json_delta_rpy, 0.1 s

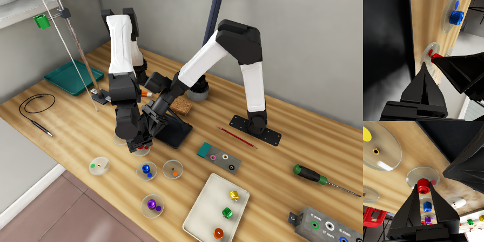R 373 -33 31, 13 20 -97, -83 56 0, 24. L 324 -17 22, 75 -20 -63, 61 -17 77, 0. Camera 618 311 634, -53 -35 -77, -54 84 -1

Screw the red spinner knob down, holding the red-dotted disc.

{"right": {"position": {"x": -0.8, "y": 0.2, "z": 5.1}, "rotation": {"roll": 0.6, "pitch": -0.1, "yaw": 1.1}, "grip": 0.18}, "left": {"position": {"x": -7.6, "y": 9.3, "z": 10.5}, "rotation": {"roll": -0.7, "pitch": -0.2, "yaw": -0.8}, "grip": 0.53}}
